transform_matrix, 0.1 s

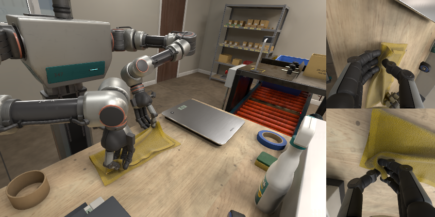R 578 -108 38, 0 0 -100, -30 95 0, 2, tips 0 -8 143, 23 4 144, 0 13 148, -23 4 144. L 489 120 41, 53 3 -85, 85 5 53, 7, tips 0 12 145, 23 -9 146, 0 -13 148, -23 -10 146. Camera 912 -320 445, -56 68 -46, 74 67 8
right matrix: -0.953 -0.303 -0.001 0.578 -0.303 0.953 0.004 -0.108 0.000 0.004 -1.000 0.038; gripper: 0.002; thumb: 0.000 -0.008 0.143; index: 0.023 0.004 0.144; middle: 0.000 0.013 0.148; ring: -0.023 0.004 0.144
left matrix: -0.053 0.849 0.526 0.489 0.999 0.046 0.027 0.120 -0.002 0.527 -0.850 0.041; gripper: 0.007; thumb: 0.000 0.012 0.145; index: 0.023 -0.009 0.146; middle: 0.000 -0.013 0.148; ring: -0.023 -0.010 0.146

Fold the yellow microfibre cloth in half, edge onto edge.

right matrix: -0.956 -0.295 0.006 0.562 -0.295 0.956 0.000 -0.106 -0.006 -0.001 -1.000 0.066; gripper: 0.000; thumb: 0.000 -0.004 0.141; index: 0.023 0.004 0.145; middle: 0.000 0.003 0.144; ring: -0.023 0.006 0.145
left matrix: -0.053 0.855 0.516 0.483 0.999 0.048 0.024 0.117 -0.004 0.517 -0.856 0.059; gripper: 0.000; thumb: 0.000 0.009 0.144; middle: 0.000 -0.010 0.147; ring: -0.023 -0.009 0.146
